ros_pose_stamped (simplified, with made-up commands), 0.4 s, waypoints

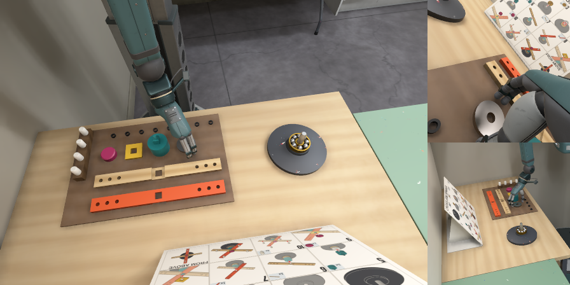R 431 247 25, 1 1 -100, 85 52 1, 68, tips 15 5 124, 24 89 126, 6 88 125. Base. Camera 774 392 605, -51 -9 -86, -9 99 -5
pose: {position: {x: 0.4314, y: 0.2467, z: 0.0250}, orientation: {x: 0.489, y: 0.873, z: 0.004, w: 0.002}}
gripper: {position: 0.0681}
thumb: {thumb_x: 0.0149, thumb_y: 0.0054, thumb_z: 0.1244}
index: {index_x: 0.0238, index_y: 0.0886, index_z: 0.1255}
middle: {middle_x: 0.0061, middle_y: 0.0885, middle_z: 0.1252}
base: {forward: 0.0000, left: 0.0000, turn_left: 0.000}

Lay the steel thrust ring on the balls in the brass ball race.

pose: {position: {x: 0.4306, y: 0.2462, z: 0.0207}, orientation: {x: 0.488, y: 0.873, z: 0.006, w: 0.005}}
gripper: {position: 0.0626}
thumb: {thumb_x: 0.0149, thumb_y: 0.0104, thumb_z: 0.1244}
index: {index_x: 0.0238, index_y: 0.0846, index_z: 0.1255}
middle: {middle_x: 0.0061, middle_y: 0.0835, middle_z: 0.1251}
base: {forward: 0.0001, left: 0.0000, turn_left: 0.000}
